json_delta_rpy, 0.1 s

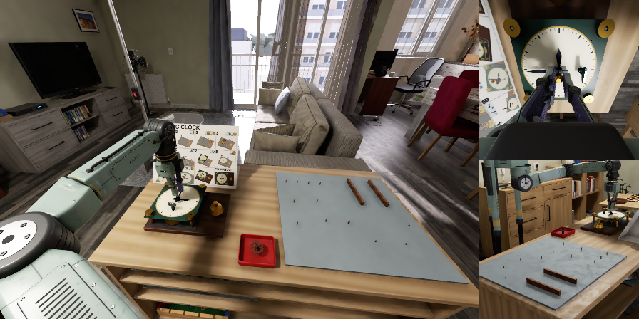R 776 145 127, 0 0 -100, -97 26 0, 13. Base. Camera 244 -14 602, 82 -13 -56, -16 -99 0

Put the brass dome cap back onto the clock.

{"arm": {"position": {"x": -0.1, "y": -0.7, "z": -2.4}, "grip": 0.07}}
